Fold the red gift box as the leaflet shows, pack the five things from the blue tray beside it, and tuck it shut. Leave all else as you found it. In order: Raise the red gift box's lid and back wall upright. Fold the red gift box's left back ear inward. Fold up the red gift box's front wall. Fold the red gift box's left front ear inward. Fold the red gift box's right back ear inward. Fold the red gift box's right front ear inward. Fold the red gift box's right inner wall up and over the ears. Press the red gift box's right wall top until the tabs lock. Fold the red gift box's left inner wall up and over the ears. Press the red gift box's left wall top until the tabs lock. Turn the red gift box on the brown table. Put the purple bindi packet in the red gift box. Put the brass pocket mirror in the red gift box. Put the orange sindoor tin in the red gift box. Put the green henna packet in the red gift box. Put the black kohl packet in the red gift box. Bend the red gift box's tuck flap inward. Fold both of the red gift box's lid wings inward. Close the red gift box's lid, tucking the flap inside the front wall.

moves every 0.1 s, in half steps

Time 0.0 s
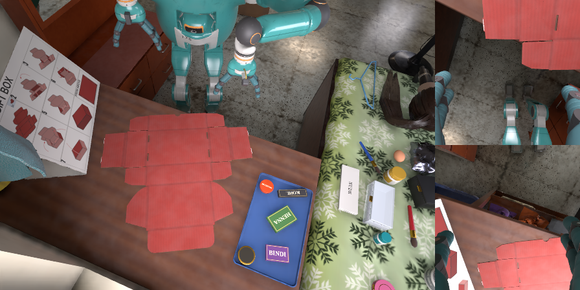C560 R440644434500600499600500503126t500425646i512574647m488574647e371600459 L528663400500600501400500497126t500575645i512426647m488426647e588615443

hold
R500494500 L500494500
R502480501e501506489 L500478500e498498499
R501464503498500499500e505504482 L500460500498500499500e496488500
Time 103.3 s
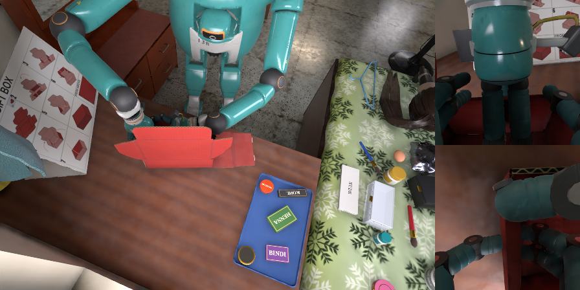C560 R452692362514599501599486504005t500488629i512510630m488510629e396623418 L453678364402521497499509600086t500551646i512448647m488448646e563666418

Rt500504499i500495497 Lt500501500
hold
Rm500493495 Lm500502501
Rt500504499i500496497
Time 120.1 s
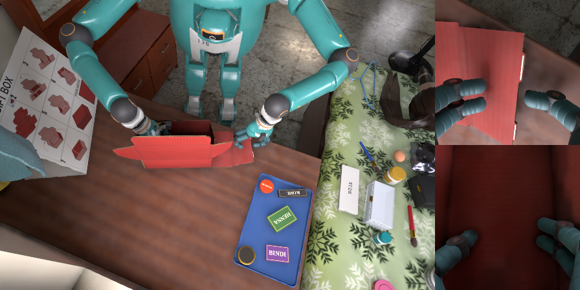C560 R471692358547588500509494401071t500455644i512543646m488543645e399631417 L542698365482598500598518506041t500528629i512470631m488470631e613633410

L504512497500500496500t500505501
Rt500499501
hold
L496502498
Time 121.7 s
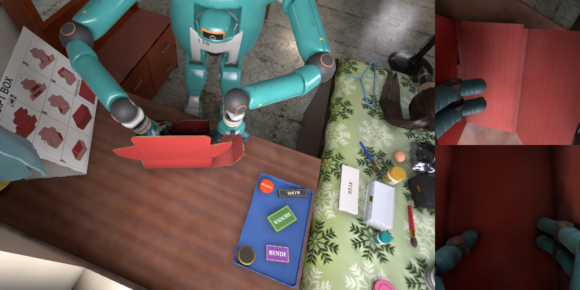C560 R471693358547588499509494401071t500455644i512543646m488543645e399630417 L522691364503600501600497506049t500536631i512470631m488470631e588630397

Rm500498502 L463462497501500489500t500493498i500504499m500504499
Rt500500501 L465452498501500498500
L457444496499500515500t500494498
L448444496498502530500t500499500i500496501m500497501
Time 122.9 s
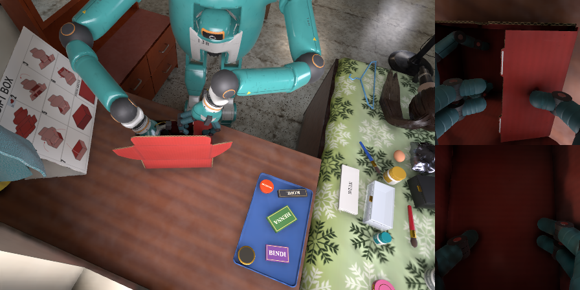C560 R471692358547588500509495401070t500456644i512543646m488543645e399630417 L493673362466594498594534505045t500532629i512470631m488470631e579629395

L548488502
L586482503
L599490503501500503500e592494522
L593500502
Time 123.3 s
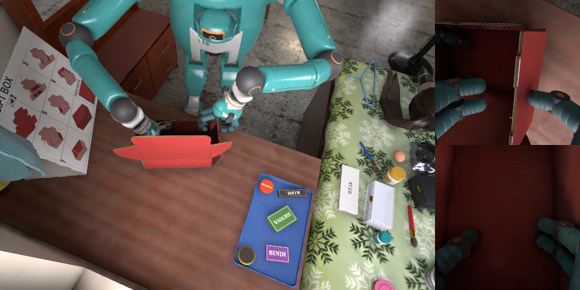C560 R471692358547588500509495401070t500456644i512543646m488543645e399631417 L511670363464593498593536505044t500531629i512470631m488470631e593628398

L582508501501500503500t500501500
L567504500498500504500t500502500i500498500m500498500
L546488503495500506500
Rt500501500 L537472503490500506500m500499500
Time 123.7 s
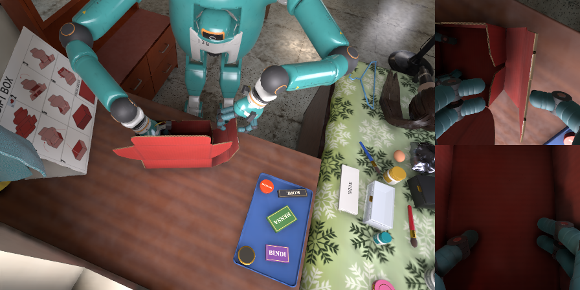C560 R471692358547588500509494401070t500456644i512543646m488543645e399631417 L523668364461592495592540504047t500532629i512468631m488468631e607629405

Rm500497501 L555478501489500504500t500501500
L575492502492500503500
L571502502495500504500
L551506501
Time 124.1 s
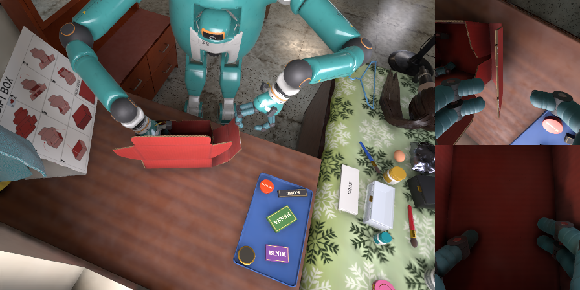C560 R471693358547588500509495401070t500456644i512543646m488544645e399631417 L537666365458590490591542502048t500533629i512468631m488468631e620627413

L523506498
L505504498
Rm500496502
hold
L501506498
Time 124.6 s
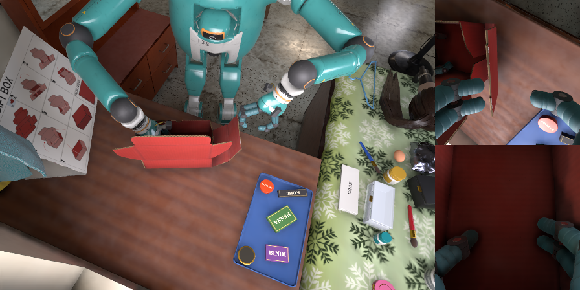C560 R471693358547588500509495401070t500456644i512543646m488543645e399631417 L539666365458590490591542502048t500533629i512468631m488468631e622626415

L505520498
L507534499
L509538500
L507536499
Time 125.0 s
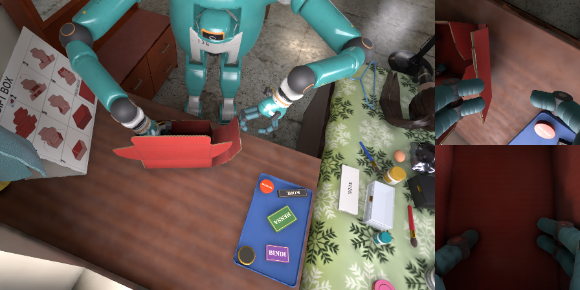C560 R471693358547588500509494401070t500456644i512543646m488543645e399631417 L540672366458590490591542502048t500533629i512468631m488468631e623629417

L499530497
L487522498
L475508496499500502500
Rt500502500 L469498495500500504500
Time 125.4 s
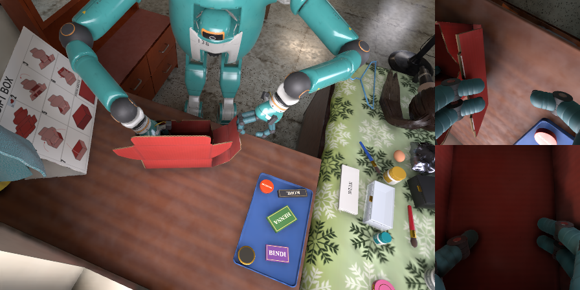C560 R471693358547588500509494401070t500456644i512543646m488543645e399631417 L538676365457590490590543502048t500533629i512468630m488468631e622631416

L467492494500500509500
Rm500496502 L467492494499500511500
L467492494499500511500
L464494495499502511500
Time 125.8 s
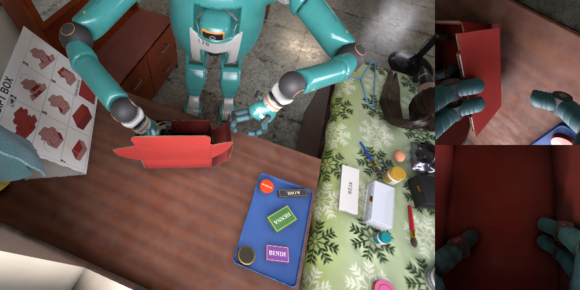C560 R471693358547588499509494401070t500456644i512543646m488543645e399631417 L531674365451587489587549501048t500533629i512468630m488468631e619634415

L464498495499502511500
L462502494501500512500
Rm500495502 L461504493501500512500
L460504495498502513500
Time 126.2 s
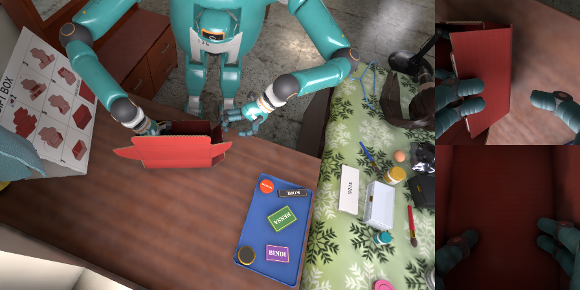C560 R471693358547588499509494401070t500456644i512543646m488543645e399631417 L522673364444582490582557501048t500533629i512468630m488468631e615637413

L461508493498502513500
L461512493499500515500
Rt500502501 L460512495499500515500
L462514496502502514500
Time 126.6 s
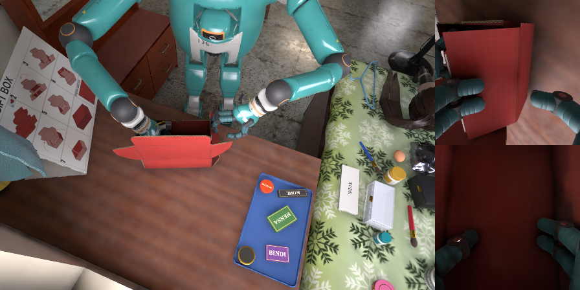C560 R471692358547588499509494401070t500456644i512543646m488543645e399631417 L514675364435575489576565499048t500533629i512468631m488468631e611642413

L468520497505502512500
R501526507m500495501 L473526500509500509500
L475528501510500507500e484514501
Rt500502500 L477526502510500503500
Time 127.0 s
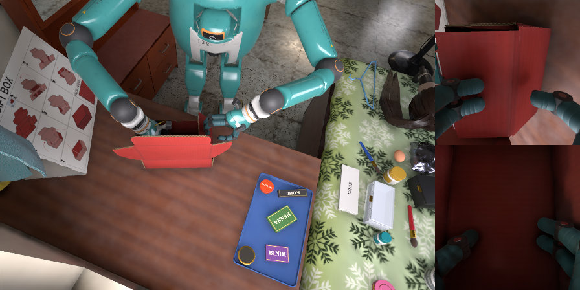C560 R471692358547588500509495401070t500456645i512543646m488543646e399630417 L508679364430571493571570502048t500533629i512468630m488468631e607646413

L482518500508500488500i500500501
L485514499505500473500i500500501
L486510497503500468500
L487512498501498467500
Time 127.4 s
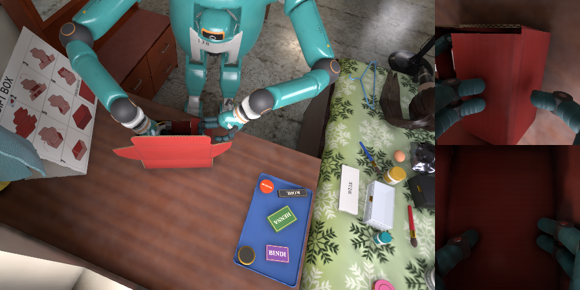C560 R471692358547588500509495401070t500456644i512543646m488543645e399630417 L504682364440580497580560505047t500533629i512469630m488468630e600643407

Rm500495501 L487512498502500465500
L488512496503500463500
L490516497503500459500
Rt500502500 L495520497503500454500i500499501
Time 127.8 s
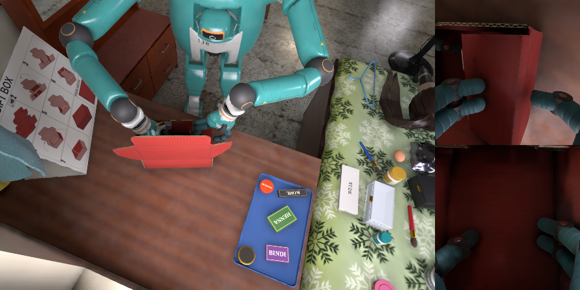C560 R471692358547588500510495401070t500456644i512543646m488543645e399630417 L503685364464593498593536506048t500533629i512469630m488468630e589636400

L495520497503500454500
Rt500502499 L497522496503498459500t500500501i500500501
L505524498501498476500t500497500i500503499m500503499
L513524500
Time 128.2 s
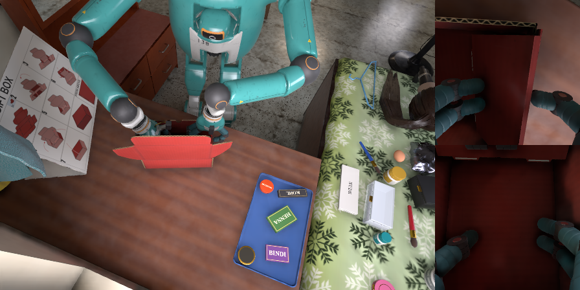C560 R471693358547588500510494401070t500456644i512543646m488543645e399630417 L503689364491600500599509507047t500533630i512468631m488469630e577631396

Rt500502500 L512518499i500503499
L508510497501502503500t500497499i500504500m500504500
L505508498t500497499
L505506498
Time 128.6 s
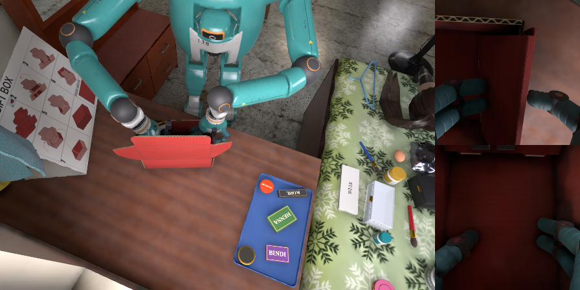C560 R471693358547588499509494401070t500456643i512543646m488543645e399631417 L505692364490599500599510506041t500529629i512471630m488471630e578633396

Rt500502501 L505504498499500502500i500504499
L505504498t500499499m500503499
L506506496t500499500
L505506498501500503500t500499500
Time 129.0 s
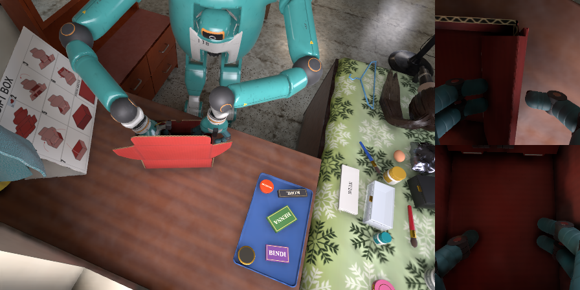C560 R471693358547588500510495401070t500456644i512543646m488543645e399630417 L506692364489599499599511506038t500527628i512472630m488472630e580633397

L505504498t500499500m500503499
L504504497t500499500i500503500m500503500
L504504497
L505506498501500503500t500498500i500504500m500504500
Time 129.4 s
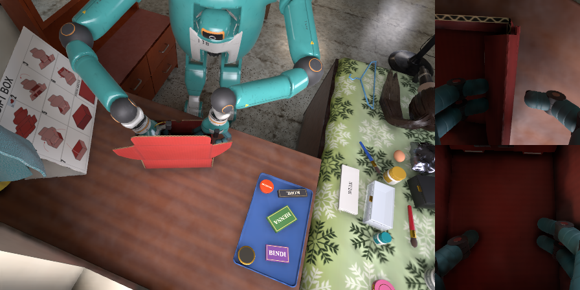C560 R471692358547588500510495401070t500456644i512543646m488543645e399630417 L507693365488599500599512506036t500526628i512473630m488473630e581634397

Rm500494502 L505506498i500504499m500504499
L504504497t500497499i500504499m500504499
L502504496499500502500t500497499i500505499m500504499
Lt500496499i500505499m500505499
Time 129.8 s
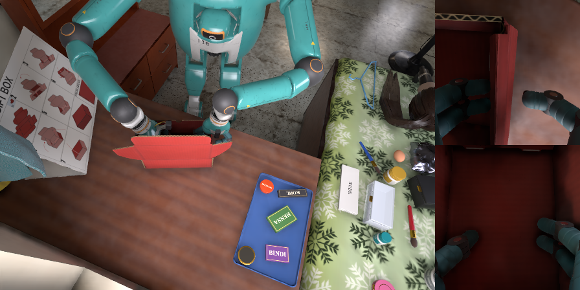C560 R471692358547588500510494401070t500456644i512543646m488543645e399630417 L507694365487599500599513506031t500523628i512476630m488476630e582635398

Lt500496499i500505498m500505499
Lt500496499i500505498m500505499
Lt500496499i500506498m500506498
L504502497t500497499i500506498m500506498
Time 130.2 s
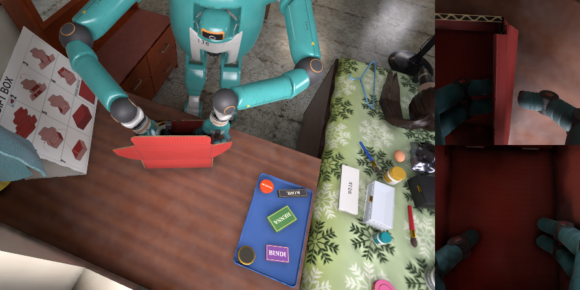C560 R471692358547588500510494401070t500456644i512543646m488543645e399630417 L507694365487599499599513506024t500519627i512478630m488478630e582635398

Rm500495501 L504502497t500496499i500507498m500507498
Lt500496499i500507498m500507498
Lt500496499i500508498m500508498
Rt500502500 Lt500496499i500508497m500508497
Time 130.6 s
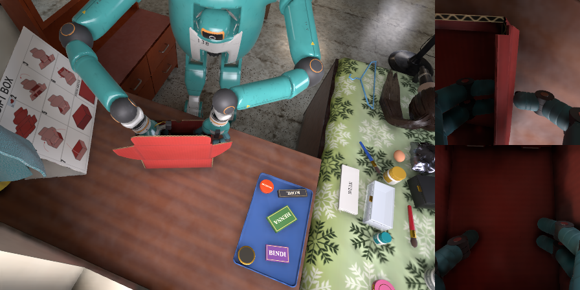C560 R471692358547588500510494401070t500456644i512543646m488543645e399630417 L507694365487599499599513506016t500514626i512482630m488481629e582635398

Lt500496499i500509497m500508497
Lt500495499m500509497
Li500509497m500509497
Lt500494498i500510496m500510496
